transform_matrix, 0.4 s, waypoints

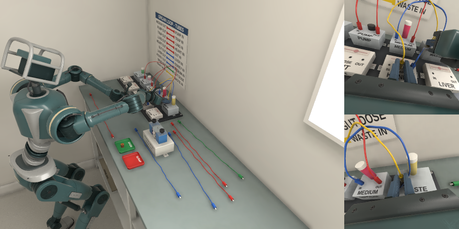R 705 -223 76, 86 -20 -48, -23 -97 0, 13. L 635 -88 56, 87 -33 -38, -35 -94 1, 13. Base. Camera -397 -1267 973, 62 56 -55, 68 -73 2
right matrix: 0.463 -0.228 0.857 0.705 -0.109 -0.974 -0.200 -0.223 0.880 -0.001 -0.475 0.076; gripper: 0.013
left matrix: 0.358 -0.351 0.865 0.635 -0.126 -0.936 -0.328 -0.088 0.925 0.009 -0.379 0.056; gripper: 0.013
base: 0.000 0.000 0.000

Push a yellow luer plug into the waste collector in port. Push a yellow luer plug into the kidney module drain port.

right matrix: 0.458 -0.231 0.859 0.705 -0.111 -0.973 -0.203 -0.223 0.882 -0.002 -0.471 0.072; gripper: 0.000
left matrix: 0.348 -0.352 0.869 0.635 -0.124 -0.936 -0.329 -0.088 0.929 0.007 -0.370 0.051; gripper: 0.000
